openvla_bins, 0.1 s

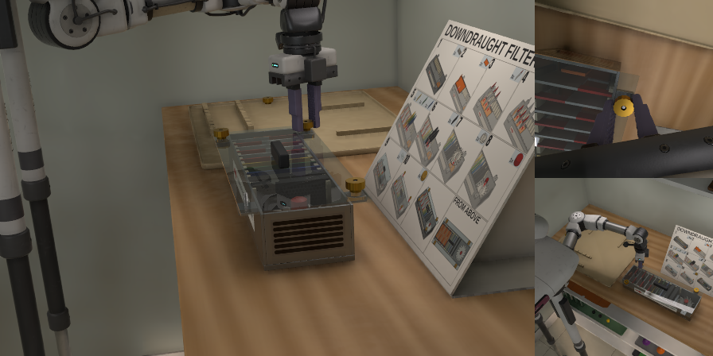R 66 -96 1384, 6 95 30, 83 -22 52, 25. Base. Camera 1232, -6 -95 -30

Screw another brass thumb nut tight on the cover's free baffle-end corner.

128 128 128 128 128 128 92 128 128 128
